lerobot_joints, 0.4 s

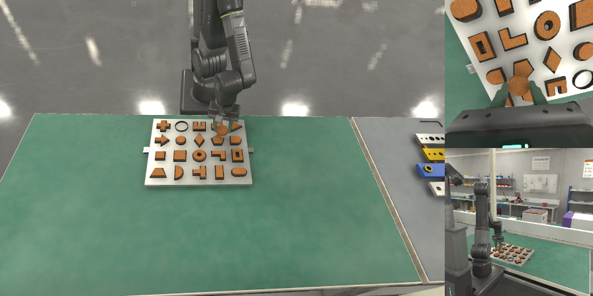R joints -23 18 123 0 39 34, 338 48 70, 0 0 -100, -21 -98 0, 45. Torso joints 421. Base. Camera 1004 -47 853, -59 9 -80, 6 100 7
{"j1.pos": -22.8, "j2.pos": 18.3, "j3.pos": 122.8, "j4.pos": 0.4, "j5.pos": 38.9, "j6.pos": 34.5, "grip.pos": 41, "t1.pos": 421.5, "forward.pos": 0.0, "left.pos": 0.0, "turn_left.pos": 0.0}

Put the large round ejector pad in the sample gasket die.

{"j1.pos": -3.8, "j2.pos": 15.2, "j3.pos": 127.3, "j4.pos": -0.3, "j5.pos": 37.6, "j6.pos": 16.1, "grip.pos": 32, "t1.pos": 421.5, "forward.pos": 0.0, "left.pos": 0.0, "turn_left.pos": 0.0}
